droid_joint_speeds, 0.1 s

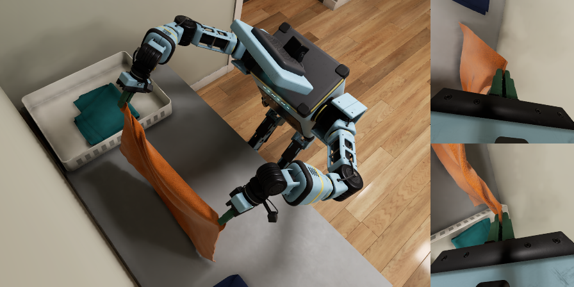R joints 144 36 -93 69 82 -75 -55, 715 -278 394, 66 0 -75, 75 0 66, 4. L joints 136 39 -78 70 -100 77 -61, 712 285 391, 66 -13 -74, 75 1 66, 4. Torso joints 387. Base. Camera 996 491 1367, -38 -37 -84, -76 64 6

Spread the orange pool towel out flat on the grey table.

[-0.13, 0.31, -0.02, 0.63, -0.11, 0.00, 0.35, 0.95, -0.16, 0.28, -0.04, 0.56, -0.05, -0.03, 0.28, 1.00, -0.001, 0.000, 0.000, 0.00]
